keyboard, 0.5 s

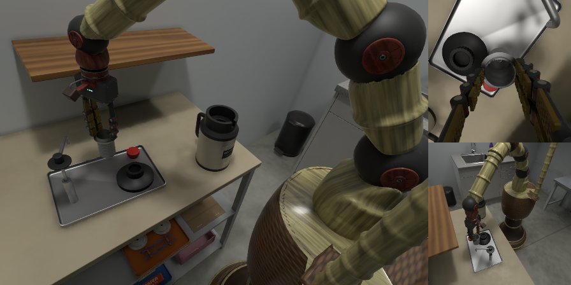R -254 492 561, -2 100 1, -95 -2 32, 47. Base. Camera 1454, 10 65 75, 99 -16 0

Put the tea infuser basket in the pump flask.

> d101 r73 w34 q18 x8
